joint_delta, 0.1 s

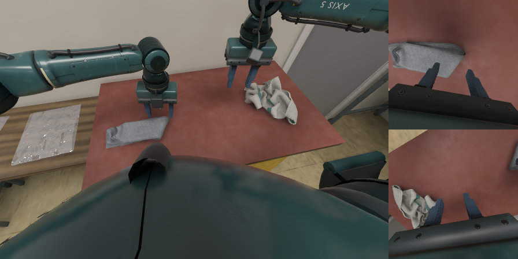R joints 104 53 -100 108 -81 87 -115, 439 -226 370, 1 2 -100, 18 98 2, 45. L joints 87 15 -97 89 85 -88 67, 456 27 270, 2 10 -99, -13 -99 -10, 60. Torso joints 368. Base. Camera 99 -15 677, 55 -12 -83, -21 -98 0

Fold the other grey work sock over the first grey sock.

L462499480487466531497500 B500500500
